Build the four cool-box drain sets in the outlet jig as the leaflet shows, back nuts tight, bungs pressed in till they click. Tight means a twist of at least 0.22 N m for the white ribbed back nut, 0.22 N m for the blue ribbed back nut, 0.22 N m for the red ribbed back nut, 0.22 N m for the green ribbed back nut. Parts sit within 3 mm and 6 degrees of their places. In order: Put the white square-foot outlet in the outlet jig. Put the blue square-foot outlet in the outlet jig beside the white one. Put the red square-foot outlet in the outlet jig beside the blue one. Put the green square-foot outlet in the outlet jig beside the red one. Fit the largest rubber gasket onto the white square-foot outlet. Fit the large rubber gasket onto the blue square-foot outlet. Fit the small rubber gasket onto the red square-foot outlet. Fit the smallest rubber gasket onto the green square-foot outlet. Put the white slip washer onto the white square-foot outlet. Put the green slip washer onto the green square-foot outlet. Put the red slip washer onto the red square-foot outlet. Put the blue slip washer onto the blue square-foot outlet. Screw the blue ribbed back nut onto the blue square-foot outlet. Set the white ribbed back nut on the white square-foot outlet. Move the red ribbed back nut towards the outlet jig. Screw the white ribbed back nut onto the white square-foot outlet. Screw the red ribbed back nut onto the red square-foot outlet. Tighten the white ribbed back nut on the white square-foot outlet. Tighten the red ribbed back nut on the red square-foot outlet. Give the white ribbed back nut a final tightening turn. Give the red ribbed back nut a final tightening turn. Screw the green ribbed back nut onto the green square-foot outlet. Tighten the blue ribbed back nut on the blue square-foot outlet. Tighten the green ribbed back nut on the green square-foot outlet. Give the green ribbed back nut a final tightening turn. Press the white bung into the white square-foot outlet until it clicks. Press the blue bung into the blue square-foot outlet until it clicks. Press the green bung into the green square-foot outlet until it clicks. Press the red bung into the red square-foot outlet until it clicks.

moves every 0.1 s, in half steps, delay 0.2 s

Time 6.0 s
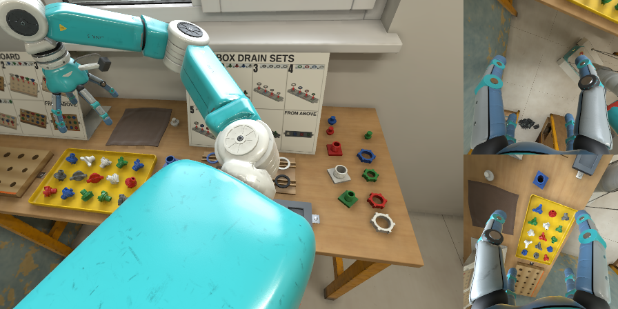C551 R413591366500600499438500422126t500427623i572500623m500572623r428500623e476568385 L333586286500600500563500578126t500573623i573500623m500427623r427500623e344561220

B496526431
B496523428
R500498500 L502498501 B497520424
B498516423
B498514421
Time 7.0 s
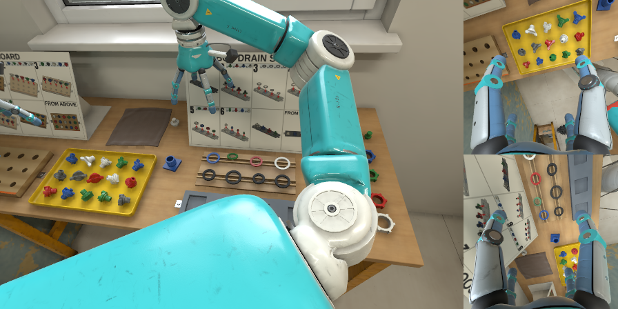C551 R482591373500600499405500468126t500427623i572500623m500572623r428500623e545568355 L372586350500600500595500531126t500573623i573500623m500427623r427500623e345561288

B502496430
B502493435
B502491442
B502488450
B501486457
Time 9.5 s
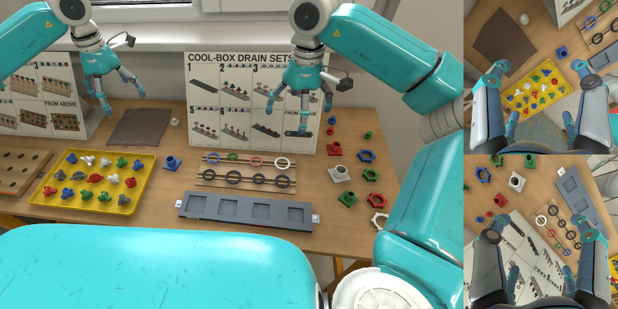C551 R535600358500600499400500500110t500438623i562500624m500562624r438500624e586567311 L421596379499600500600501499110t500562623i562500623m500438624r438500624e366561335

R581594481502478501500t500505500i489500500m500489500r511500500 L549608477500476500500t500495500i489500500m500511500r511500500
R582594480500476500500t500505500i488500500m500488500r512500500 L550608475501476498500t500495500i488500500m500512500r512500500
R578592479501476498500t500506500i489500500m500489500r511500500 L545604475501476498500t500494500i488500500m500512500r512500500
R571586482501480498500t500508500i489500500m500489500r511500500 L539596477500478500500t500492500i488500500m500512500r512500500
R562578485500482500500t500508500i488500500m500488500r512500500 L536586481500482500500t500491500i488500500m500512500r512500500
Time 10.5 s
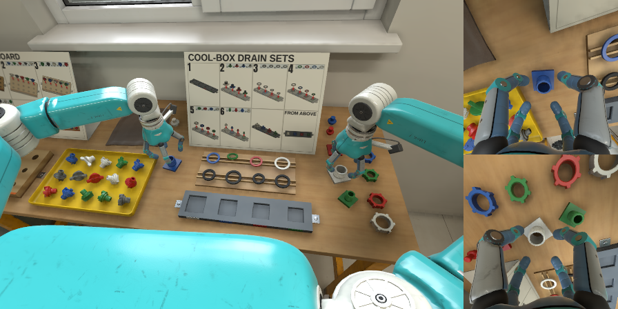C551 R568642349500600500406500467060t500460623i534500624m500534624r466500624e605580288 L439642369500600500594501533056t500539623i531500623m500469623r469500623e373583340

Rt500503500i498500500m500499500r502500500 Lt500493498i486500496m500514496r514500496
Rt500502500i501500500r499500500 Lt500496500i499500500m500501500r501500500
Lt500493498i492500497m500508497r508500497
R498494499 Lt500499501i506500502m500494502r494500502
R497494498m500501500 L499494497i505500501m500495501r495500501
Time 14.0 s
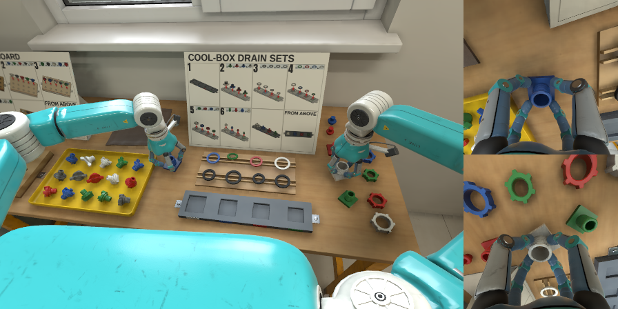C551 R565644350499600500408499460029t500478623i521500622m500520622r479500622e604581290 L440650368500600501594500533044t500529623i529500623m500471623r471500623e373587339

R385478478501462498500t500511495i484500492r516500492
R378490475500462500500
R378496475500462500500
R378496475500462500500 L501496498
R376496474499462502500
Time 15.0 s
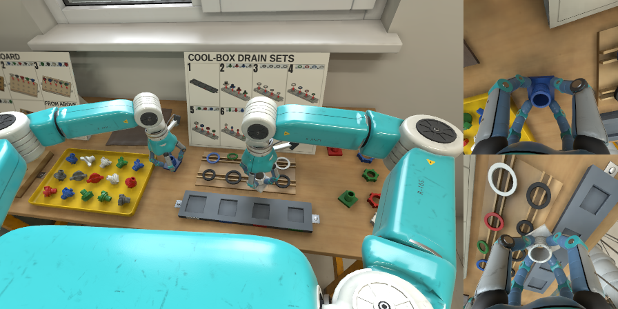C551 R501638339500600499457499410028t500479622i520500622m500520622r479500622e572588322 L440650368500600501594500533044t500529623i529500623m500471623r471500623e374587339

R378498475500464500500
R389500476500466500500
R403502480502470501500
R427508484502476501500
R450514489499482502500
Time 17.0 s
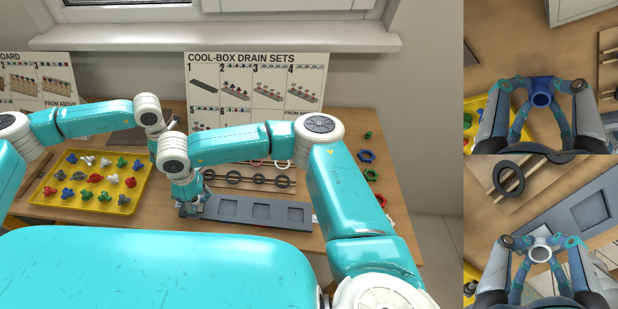C551 R463649330500600502505502400028t500478622i520500622m500520622r479500622e535594331 L440650368500600501594500533044t500529623i529500623m500471623r471500623e374587339

hold
hold
Rt500509496i488500495m500488495r512500495 Lt500495500i496500500m500504500r504500500
R499496497500498500500t500503499i496500499m500496499r504500499 Li489500500m500511500r511500500
Rt500499500i501500500m500501500r499500500 L498498499500498500500t500494500i490500500m500510500r510500500
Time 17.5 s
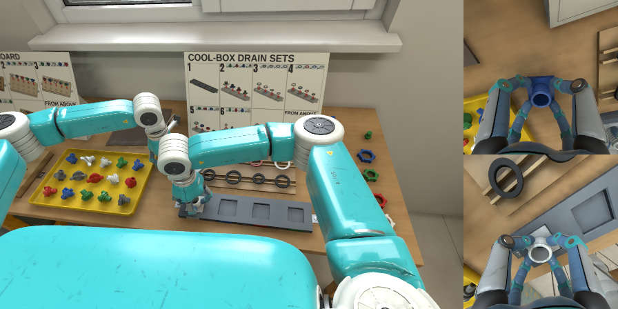C551 R463650330499600502504502400028t500478622i521500622m500520622r479500622e535594331 L440650368500600501594500533043t500528623i528500623m500472623r472500623e374587339

R500494500t500498500i502500500m500502500r498500500 Lt500494500i495500500m500505500r505500500
R501484498t500497500i503500500m500503500r497500500 Lt500495500i497500500m500503500r503500500
R501470498t500496500i504500500m500504500r496500500 Lt500497499i495500498m500505498r505500498
R499458497t500490500i510500500m500512500r490500500 Lt500494496i487500494m500512494r513500494
R503452499i510500501r490500501 L501494498t500489494i482500491m500518491r518500491
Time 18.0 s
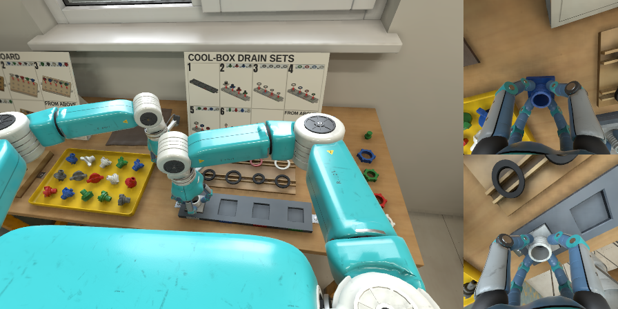C551 R463647330499600501505501400035t500475623i524500622m500523622r476500622e536593331 L440650368500600501594500534027t500521624i520500623m500480623r480500623e373588339

R529464507500496500500m500509501 L502476497500498500500m500516492
R560480518500494500500 L507456493t500489495i482500491m500516492r518500491
R587494528500492500500i502500500r498500500 L526444479500496500500m500516492
R604500534500492500500t500499501m500501500 L546444458500492500500
R614500538502496501500i501500500 L569460438500492500500
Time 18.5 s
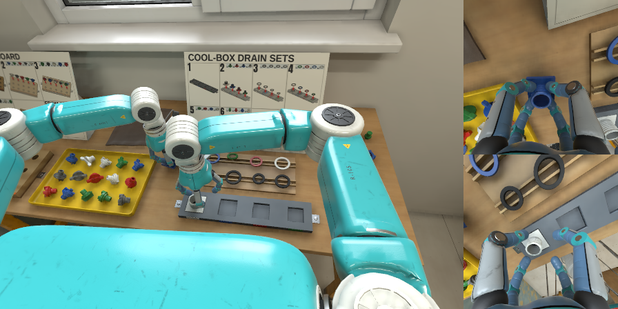C551 R475640334499600502509502400054t500466623i534500623m500534623r466500623e547588331 L442643366500600501593500536024t500520622i519500622m500482622r481500622e374584340

R617500540 L582480425500490500500
R619498541504502501500 L588490419500490500500
R618496539504508501500 L590494418500490500500
R619494537505514503500 L588496416500490500500
R619496534507516504500 L587498418498490499500
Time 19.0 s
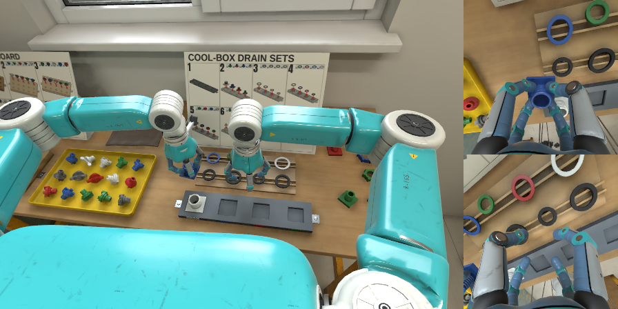C551 R507640345498600504508504400056t500465624i534500623m500534623r466500623e576587320 L464638347500600501590500544024t500520622i519500622m500482622r481500622e391582343

R619496534507518504500 L580500425498490499500
R620498533505520503500 L570502436500492500500
R620498535505516503500 L552508453500494500500
R619500537506508502500 L533514467501496498500
R615500544503494499500e527484463 L516508482501498498500
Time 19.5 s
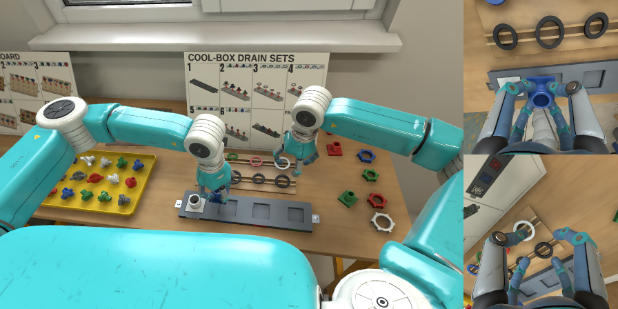C551 R540640355495599510492509401056t500465624i534500623m500534623r466500623e596584302 L483639328500600500586500551024t500520622i518500622m500482622r481500622e412583341

R609498549498476496500 L504500493
R595500555494454491500
R577506557490436489500
R552510553489432491500
R529512540491440492500
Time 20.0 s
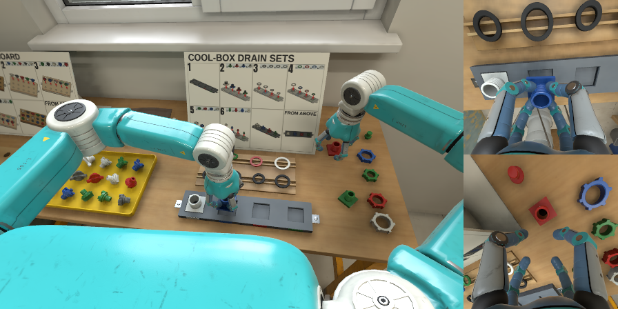C551 R568642369497600505522506403056t500465624i534500623m500534623r466500623e598583300 L486641326500600501585499552024t500520622i518500622m500482622r481500622e414584341

R510508521494464494500
R503500507
R501498498501498498500
hold
Li482501491r518501491
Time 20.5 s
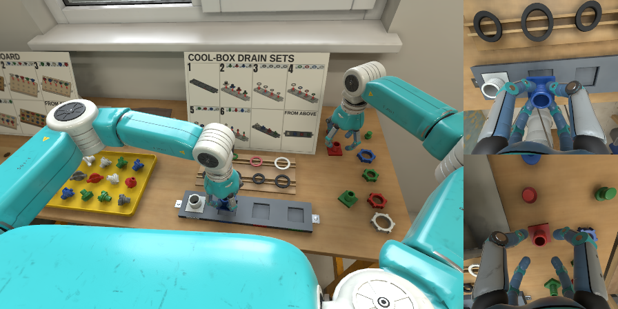C551 R572644375500600500549500413056t500465624i534500623m500534623r466500623e593584305 L486641326500600501585499552024t500520622i518500622m500482622r481500622e414584341

hold
L501498498i482501491r518501491
R499496497 Li482501491r518501491
Li482501491r518501491
Li482501490r518501490
Li482501490r518501490
Li482501491r518501491
R500506500t500506500i495500500m500495500r505500500 L501508498500496500500i482502491r518502491
R499522502 L501526498502492501500i482502491r518502491
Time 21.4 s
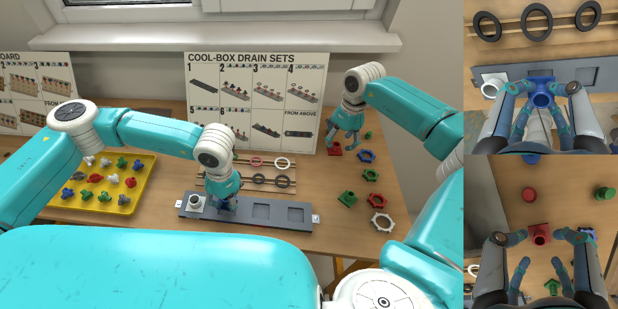C551 R572644374500600500549500413056t500465624i534500623m500534623r466500623e593584305 L486641326500600501585499552024t500520622i518500622m500482622r482500622e414584341

R499532502t500506500i495500500m500495500 L500532500i482502491r518502491
R499534502t500504500i495500500m500495500r505500500 L500522500i482502491r518502491
R498524499t500505499i495500499m500495499r505500499 L498514499500498500500i482502491r518502491
R499510497t500501500i498500500m500498500r502500500 L499510497i482502491r518502491
Rm500499500r501500500 L499508497i482502491r518502491
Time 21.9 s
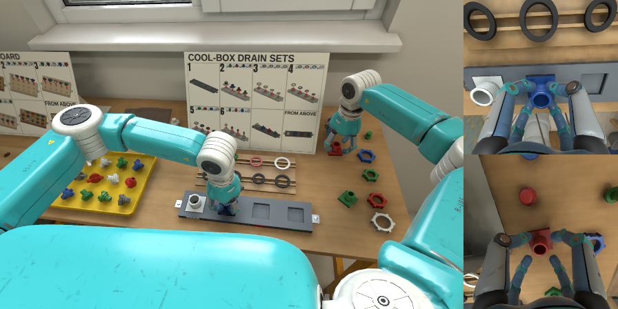C551 R572651375500600500549500413043t500472623i528500623m500528623r472500623e592588306 L486647326500600501583499555024t500520622i518500622m500482622r482500622e415587340

Rt500499500 L501506498i482502491r518502491
R500496500 L500504500i482502491r518502491
Li482502491r518502491
Li482502491r518502491
Li482502491r518502491
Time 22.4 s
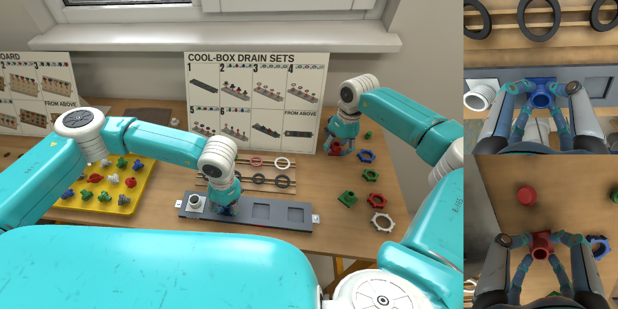C551 R572652375500600500549500413040t500473623i527500623m500527623r473500623e592588306 L486649326500600501583499556024t500519622i518500622m500482622r482500622e415588340

Li482502491r518502491
Rt500508500i492500500m500492500r508500500 Lt500495498i490501496m500508497r510501496
R498496499500498500500t500502500i498500500m500498500r502500500 Lt500499500i499500500m500501500r501500500
Rt500506498i491500497m500491497r509500497 L498498499t500502500i501500500m500499500r499500500
Rt500505500i495500500m500495500r505500500 Lt500503500i503500500m500497500r497500500
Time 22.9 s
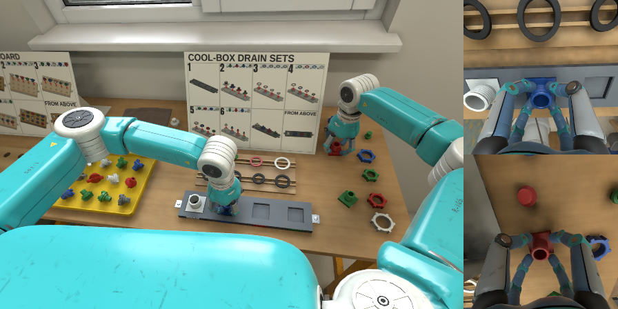C551 R572652375500600500549500413034t500477623i524500623m500524623r476500623e592588306 L486649326500600501583499556024t500520622i519500622m500482622r481500622e415588340

R501496498t500504501r503500501 L499490497t500504500i504500500m500496500r497500500
Rt500503501r502500502 L499476497t500508500i509500500m500490500r491500500
R499484497t500501500r501500500 L501460498500498500500t500509500i511500500m500489500r489500500
R499466494t500506497i492500496m500492496r508500496 L501450498m500490500
R497448479500502500500t500511494i485500492m500485492r515500492 L493448510t500504500
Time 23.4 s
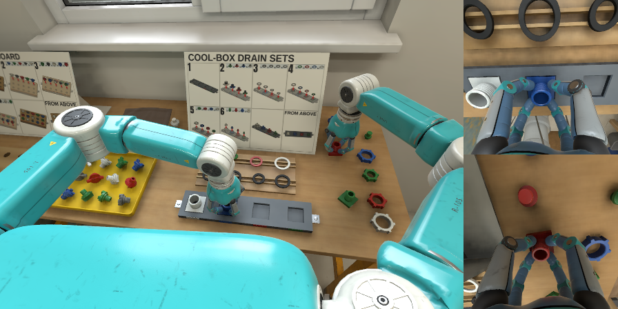C551 R572652375500600500550500413024t500481624i519500623m500519623r481500623e592588306 L486646326500600501583500556038t500527623i525500623m500475622r475500623e415586340

R491442451t500513493i482500490m500481490r518500491 L483452530
R479450422500502500500m500483491r516500491 L472462554
R468468398500504500500t500511494i484500492r516500492 L461472578
R458484389 L456484586
R445494390499504502500 L457492584498500499500
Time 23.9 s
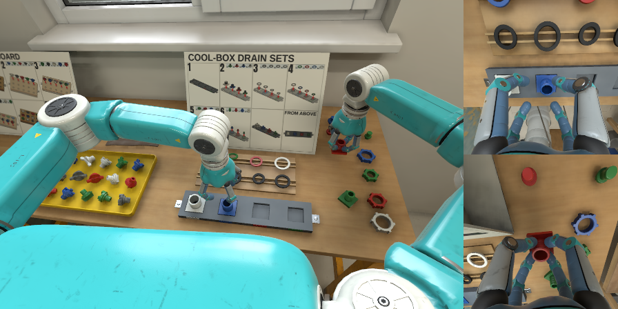C551 R568640363500600500549500413020t500483622i517500622m500517622r483500622e601580295 L482635335500600501583500556051t500532623i532500623m500467623r468500623e408580342

R432498396r515500492 L464498570
R421498405498504499500 L473506552
R409498417498504499500e491500518 L485510531
R399496432499504502500 L492504512
R392496446499504502500
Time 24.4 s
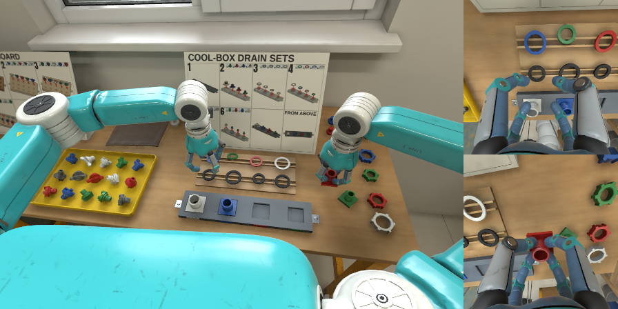C551 R550639335501600500545500411020t500483622i517500622m500517622r483500622e604578289 L472635354500600500583500556051t500532623i532500623m500467623r468500623e400581343

R386496459
R388500470500504500500
R396502480
R416506490499502502500
R437510495499502502500e444514545
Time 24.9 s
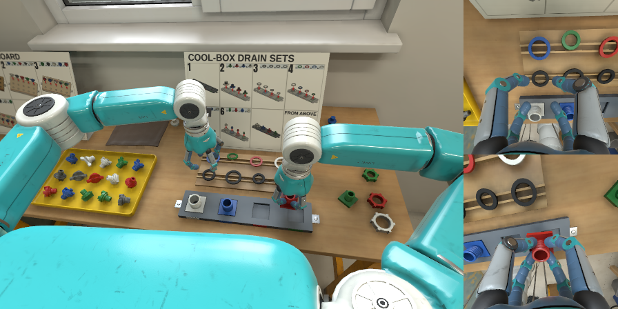C551 R520639323501600500543500410020t500483622i517500622m500517622r483500622e589585310 L472635355500600500583500556051t500532623i532500623m500467623r468500623e400581343

R462510497
R485504497
hold
hold
hold
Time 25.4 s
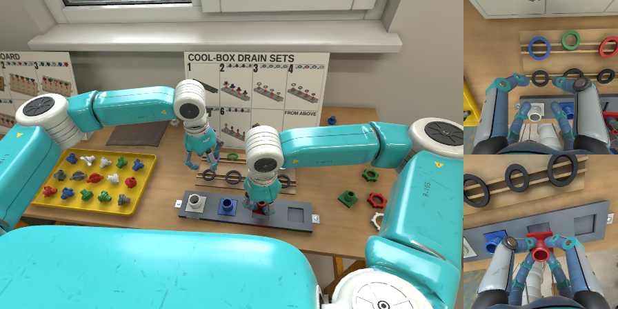C551 R508641322500600500542500409020t500483622i517500622m500517622r483500622e581587317 L472635355500600500583500556051t500532623i532500623m500467623r468500623e400581343

R499518502503490499500
R498536503503480499500
R499532502503484499500
R500518500
R498510499
